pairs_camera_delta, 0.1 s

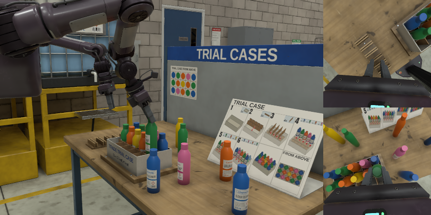R -40 42 1089, 42 85 32, 34 18 -92, 25. L -253 -5 1448, 20 97 16, -14 19 -97, 18. Base. Camera 1290, 1 -98 -19

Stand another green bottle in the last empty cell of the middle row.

R: position x=-1 y=+18 z=+3 grip=-5 | base forward=+0 left=+0 turn_left=+0.0
